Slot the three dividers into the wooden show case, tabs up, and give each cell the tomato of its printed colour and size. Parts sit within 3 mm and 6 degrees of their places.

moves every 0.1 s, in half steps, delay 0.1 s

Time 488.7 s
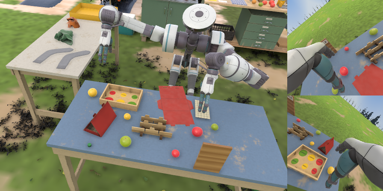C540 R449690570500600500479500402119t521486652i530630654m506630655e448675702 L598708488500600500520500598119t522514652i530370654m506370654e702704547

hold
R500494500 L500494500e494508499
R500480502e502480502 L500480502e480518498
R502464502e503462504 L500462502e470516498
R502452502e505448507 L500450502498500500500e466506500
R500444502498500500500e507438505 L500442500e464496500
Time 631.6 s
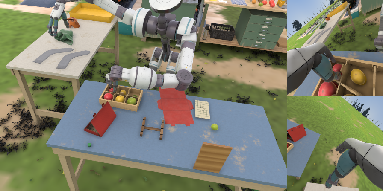C540 R368665604501600500462501408119t521486652i530630654m506630655e394644735 L457754564498600504554504416025t521473653i522410655m509446592e578715546

L504454500
L519436496
L541436491
L566452486502500500500
L583480484e578494491
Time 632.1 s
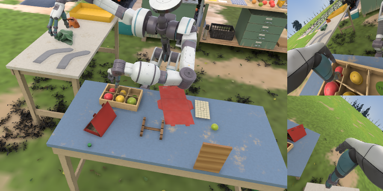C540 R368665604501600500462501408119t521486652i530630654m506630655e394644735 L463741563497600503554504416025t521473653i522410655m509446592e582709544

L574504485e573500495
L554512488
L527512495502500498500
hold
hold
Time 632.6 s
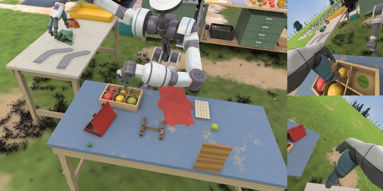C540 R368665604501600500462501408119t521486652i530630654m506630655e394644735 L477741560497600505554505416025t521473653i522410655m509446592e597709542

hold
hold
L500514500t500502500i500499500
L500528500
L500540502
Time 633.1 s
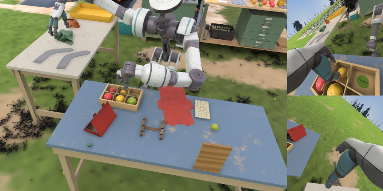C540 R368665604501600500462501408119t521486652i530630654m506630655e394644735 L477744560498600505554505416027t521474653i522410655m509446592e597711543

L500544502
L500542500
L500536500
L500528500e506508503
L500520500
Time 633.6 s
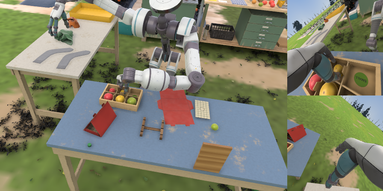C540 R368665604501600500462501408119t521486652i530630654m506630655e394644735 L477754560498600505554505416027t521475653i522409655m509446592e598716544

L500510500
hold
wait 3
Lt500497500i500503500
Lt500495500i500505500
hold
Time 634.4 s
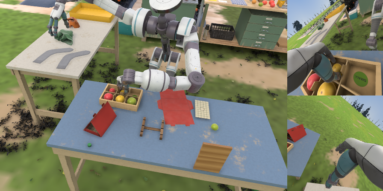C540 R368665604501600500462501408119t521486652i530630654m506630655e394644735 L477756560498600505554505416025t521474653i522411655m509446592e598716544

Lt500496500i500505500
Lt500497500i501505500
Lt500501500i501505500
Lt500498499i500502499
Lt500494499i500505499m500500497
Li500504499m500501496
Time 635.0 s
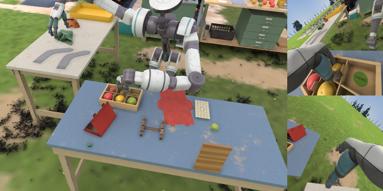C540 R368665604501600500462501408119t521486652i530630654m506630655e394644735 L477756560498600505554505416019t521471653i523416655m509446592e598716544

hold
Lt501494499i501505499m500500496
Lm500500496
Lm500500496
Lm500500497
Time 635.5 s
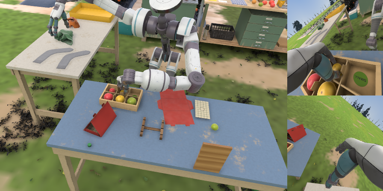C540 R368665604501600500462501408119t521486652i530630654m506630655e394644735 L477756560498600505554505416017t522469653i523417655m509446586e598716544

Lm500499497
hold
hold
L504502498
L506502497
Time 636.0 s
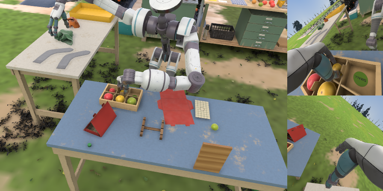C540 R368665604501600500462501408119t521486652i530630654m506630655e394644735 L477756560498600505554505416017t522469653i523417655m509445582e598716544

L504500497
hold
hold
hold
hold
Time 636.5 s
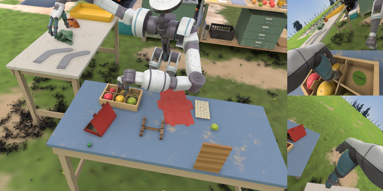C540 R368665604501600500462501408119t521486652i530630654m506630655e394644735 L478756560498600505554505416017t522469653i523417655m509445582e599717544

Lt500498500i500503500
Lt500501500i500500501
Li500499500
hold
Lt500501500i500499499
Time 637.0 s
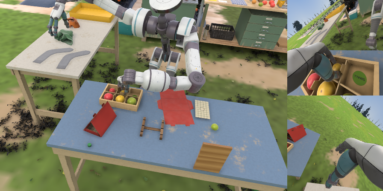C540 R368665604501600500462501408119t521486652i530630654m506630655e394644735 L478756560498600505554505416019t521470653i523416655m509445582e599716544

Lt500501500i500498500
Lt500501500
Li500499500
L500498500
L500494500i499499500m500500505
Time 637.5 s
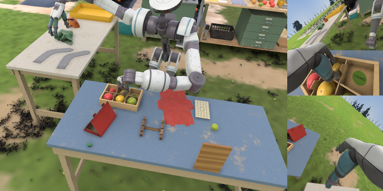C540 R368665604501600500462501408119t521486652i530630654m506630655e394644735 L478756560498600505554505416021t521471653i523414655m509445582e599716544

L500488500m500500507
L500484500m500500507
L500486500i500499500m500500503
Lm499500503
Lm499500503
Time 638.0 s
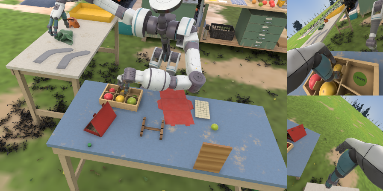C540 R368665604501600500462501408119t521486652i530630654m506630655e394644735 L478753560498600505554505416022t521471653i522412655m509446590e599715544

hold
hold
Lm500500501
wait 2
L500476500
L502450498
L515426492500496500500e515460490
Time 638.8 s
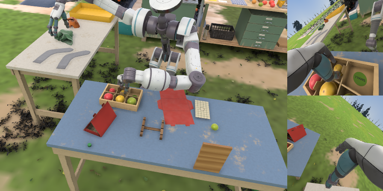C540 R368665604501600500462501408119t521486652i530630654m506630655e394644735 L478751560498600505554505416022t521471653i522412655m508446593e599715544

L536424486500492500500e537458490
L564442471500486500500e569470496
L587472460500482500500e596488506
L598492455502478500500e609496513
L600502456502476500500e612498520
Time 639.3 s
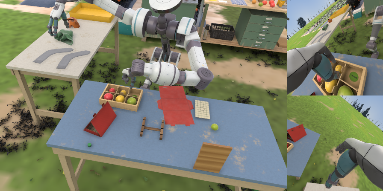C540 R368665604501600500462501408119t521486652i530630654m506630655e394645735 L493735553497600504564505423022t521471653i522412655m508446593e618706543

L600504456500472500500e612496526
L598504455500470498500e611496532
L598504457500470498500e608492537
L598506455500468500500e608492543
L600504456500466500500e603486547
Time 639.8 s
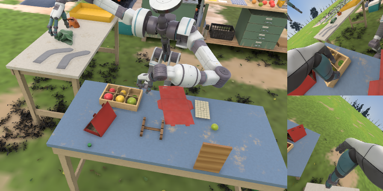C540 R368665604501600500462500408119t521486652i530630654m506630655e394645735 L517736542496600503580505440022t521471653i522412655m508446593e643706550

L600506456500466498500e599484550
L598504455500464500500e592482553
L598504457500464500500e588484557
L600504456500464500500e585478561
L600504456500464500500
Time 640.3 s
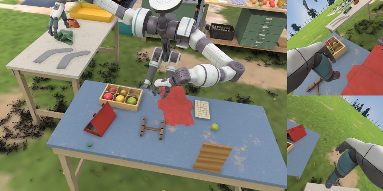C540 R368665604501600500462501408119t521486652i530630654m506630655e394645735 L544737529495600502595505470022t521471653i522412655m508446593e670702564

L598506457500462498500
L598504457500462498500
L598502455500464500500
L598504455500464500500
L598506455498464498500
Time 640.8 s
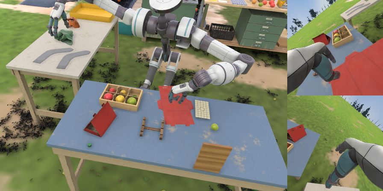C540 R368665604501600500462501408119t521486652i530630654m506630655e394645735 L573738516495600501600505507022t521471653i522412655m508446593e692694583

L600504456498466498500
L600502456498466500500
L598504455500468500500
L598508457500470500500
L598510455500472498500
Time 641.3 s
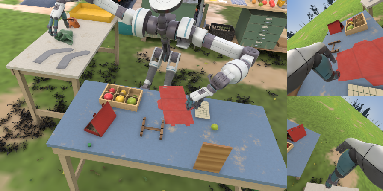C540 R368665604501600500462501408119t521486652i530630654m506630655e394644735 L600739504495600499592505538022t521471653i522412655m508446593e702688597

L596514455498472498500
L594522457498476498500
L591528461498478500500
L585532464500482500500
L566530472500488498500
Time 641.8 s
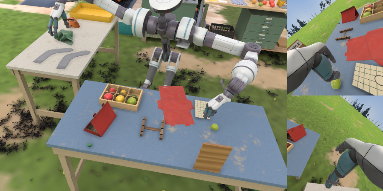C540 R368665604501600500462501408119t521486652i530630654m506630655e394644735 L625745492496600498581505558022t521471653i522412655m508446593e706685604

L545524479498494498500
L524514489
L506504497
hold
hold
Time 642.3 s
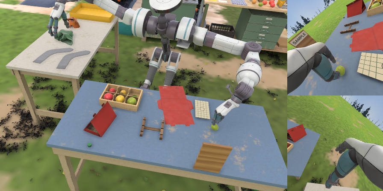C540 R368665604501600500462501408119t521486652i530630654m506630655e394644735 L634749488496600497579505561022t521471653i522412655m508446593e706685604

hold
L498522498t500503501i500499500
L497544496502500500500t500506501i499495500
L497552496t500509500i499492500
L498544498t500508500i499493500
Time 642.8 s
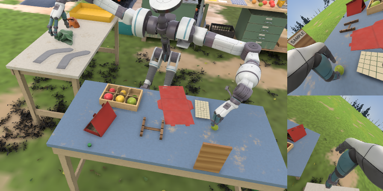C540 R368665604501600500462501408119t521486652i530630654m506630655e394644735 L633753488496600498579504561026t521474654i522410655m508446593e705686603

L500526500
Lt500502500
hold
hold
hold
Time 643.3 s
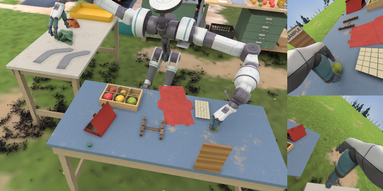C540 R368665604501600500462501408119t521486652i530630654m506630655e394644735 L633759488496600498579504561036t521481653i521404655m508446593e705687602

Lt500497500i500503500
Lt500494500i500506500
hold
Lt500495500i500506500
Lt500496500i501506500
Lt500496500i501506500
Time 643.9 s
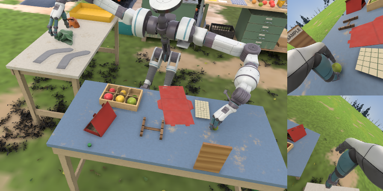C540 R368665604501600500462501408119t521486652i530630654m506630655e394644735 L633759488496600498579504561027t521475653i522410655m508446593e705687602

Lt500496500i501506500
Lt500499500i500502500
Lt500496499i500504499m500500499
Lt501492498i501508498m500500496
Lt501490498i501510498
Lm500500496
Lt500490498i501510498m500500496
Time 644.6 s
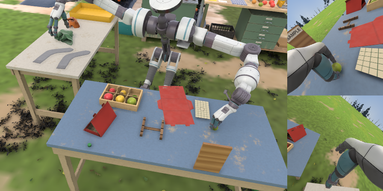C540 R368665604501600500462501408119t521486652i530630654m506630655e394644735 L633759488496600498579504561021t521472653i523415655m508446590e705687602

Lm500500496
L500496500t501490498m500500496
L500484500
L500468500m500500496
L500452500
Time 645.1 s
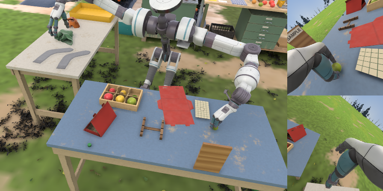C540 R368665604501600500462501408119t521486652i530630654m506630655e394644735 L633757488496600498579504561020t521471653i523416655m508446584e705687602

L496440502m500500496
L476430511
L453426522m500499498
L427446535
L410472543500502500500
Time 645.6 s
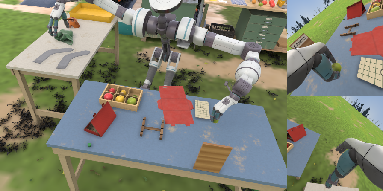C540 R368665604501600500462501408119t521486652i530630654m506630655e394644735 L628742490496600498579504561020t521471653i523416655m508445579e706685603

L402488546
L401492548
L401494548500502500500
L401494548
L399492550500502502500
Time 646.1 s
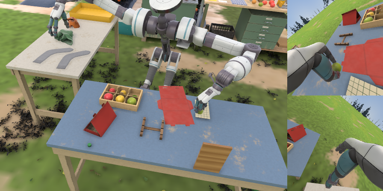C540 R368665604501600501462501408119t521486652i530630654m506630655e394644735 L603737503497600497580504560021t521471653i523416655m508445579e704687600

L401492548502504502500e476516463
L401494548
L401494548
L401494548500502500500
L401492548
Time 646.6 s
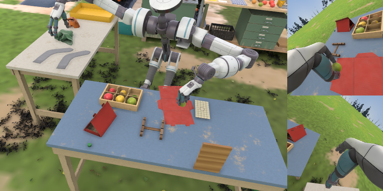C540 R368665604501600501462501408119t521486652i530630654m506630655e394644735 L576736516496600498581504559021t521471653i523416655m508445579e697693590

L401492548500504502500
L401494548e446528443
L401494548500502500500e437526438
L401492548500502500500e425526435
L401492548500504500500
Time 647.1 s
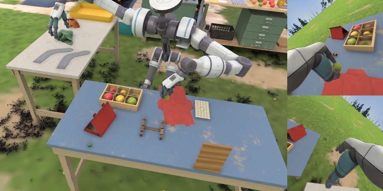C540 R368665604500600501462501408119t521486652i530630654m506630655e394644735 L550734530496600498582504557021t521471653i523416655m508445579e682701574

L401494548
L401496548
L403500549500502500500
L403508549e401522450
L403516549498502500500e399524455
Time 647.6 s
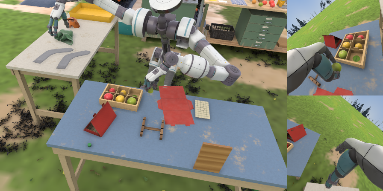C540 R368665604500600501462501408119t521486652i530630654m506630655e394644735 L523733543496600498583504556021t521471653i523416655m508445579e658709558

L410524545e406528464
L423530539e419530474
L442526529e437526484
L463520520e461516491
L483508510500502502500
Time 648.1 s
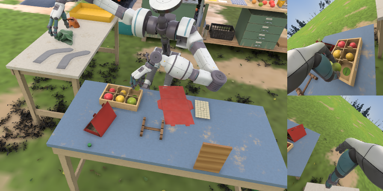C540 R368665604501600501462501408119t521486652i530630654m506630655e394644735 L500740554497600498584504555021t521471653i523416655m508445579e633717549

hold
L500500500
hold
hold
hold
L500514500500498500500
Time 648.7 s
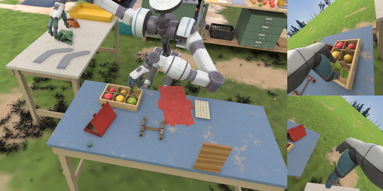C540 R368665604501600500462501408119t521486652i530630654m506630655e394644735 L499740555496600497584505554021t521471653i523416655m508445579e633717549

L498530500
L498544500
L500548500
L500550500
L500544500
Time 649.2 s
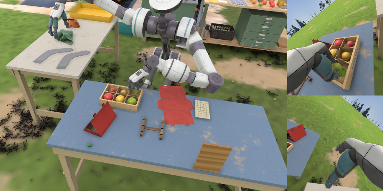C540 R368665604501600500462501408119t521486652i530630654m506630655e394644735 L499749555496600498583504555021t521471653i523416655m508445579e633722551

L500534500
L500524500
L500512500
hold
hold
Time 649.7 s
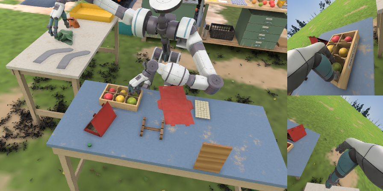C540 R368665604501600500462501408119t521486652i530630654m506630655e394644735 L499757555496600497583504555021t521471653i523416655m508445579e635726553

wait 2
L500500500t500496499i501505499
Lt499500500i500501500
Lt500501500i500499500
hold
Lt501500500i500499500
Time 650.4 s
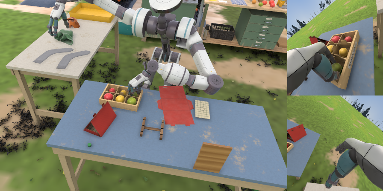C540 R368665604501600500462501408119t521486652i530630654m506630655e394644735 L499757555496600497583505555023t521473653i523415655m508445579e635726553

Li500499500m500500501
L500498500
L500492500i500499500e498488496
L500488500i500498500m500501506
L500484500t500499500m500502509
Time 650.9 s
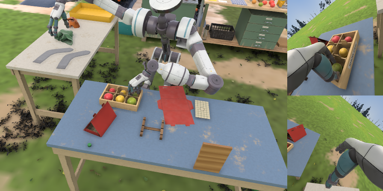C540 R368665604501600500462501408119t521486652i530630654m506630655e394644735 L499756555496600497583505555024t522473653i522413655m508445579e635725553

L500488500m500501509
L500492500m500500507
Lm500500503
Lm500500503
Lm500499502
